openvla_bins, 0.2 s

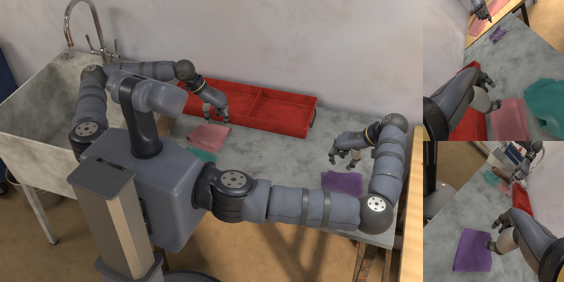R 407 72 1374, 0 71 71, -89 -33 33, 19, tips 15 23 124, 15 71 126, 7 44 74, -10 40 66, -22 39 60. L 19 -69 1553, 6 73 68, -97 -12 21, 20, tips 15 -23 124, 15 -72 125, 6 -44 74, -10 -40 66, -21 -39 59. Base. Camera 1141, -6 -73 -68

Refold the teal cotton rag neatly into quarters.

127 127 128 126 129 127 50 128 128 128 128 128 128 128 128 128 128 128 128 128 128 128 122 131 127 128 131 131 55 128 129 128 128 128 128 128 128 128 128 128 128 128 128 128 128 128 128
